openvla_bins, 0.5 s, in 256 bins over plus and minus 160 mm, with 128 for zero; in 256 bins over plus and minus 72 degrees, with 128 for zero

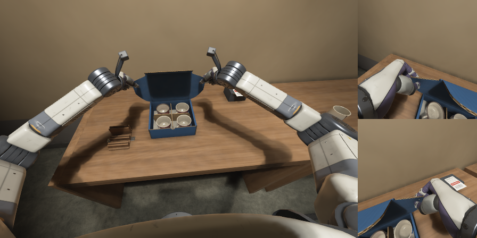R 109 -189 646, -58 19 79, 54 -65 54, 0, tips 10 43 122, 19 52 126, 6 44 64, -10 41 57, -22 41 52. L -200 -165 625, 49 10 86, 69 56 -46, 0, tips 10 -44 122, 16 -55 125, 7 -44 65, -10 -41 57, -22 -41 52. Base. Camera 1377, 0 -65 -76

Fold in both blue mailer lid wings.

101 140 118 136 143 159 0 126 127 129 128 128 128 128 128 128 127 129 127 128 129 127 157 135 122 138 112 98 0 127 128 128 128 128 128 128 127 126 128 127 127 128 127 127 128 128 128
